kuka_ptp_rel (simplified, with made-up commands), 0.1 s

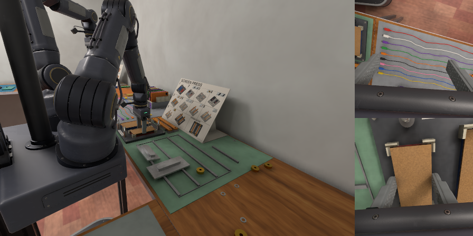R joints -53 63 -20 99 5 33 48, 378 78 38, 0 0 -100, 18 98 0, 57. L joints 15 -1 -16 85 -17 85 -32, 321 482 364, 0 0 -100, 0 100 0, 110. Torso joints 562. Base. Camera -60 -624 408, 66 66 -35, 72 -69 4

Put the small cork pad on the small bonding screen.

R: PTP_REL {A1 0.01, A2 0.02, A3 0.01, A4 0.09, A5 0.00, A6 -0.12, A7 -0.01}
R: GRIP(52.3)
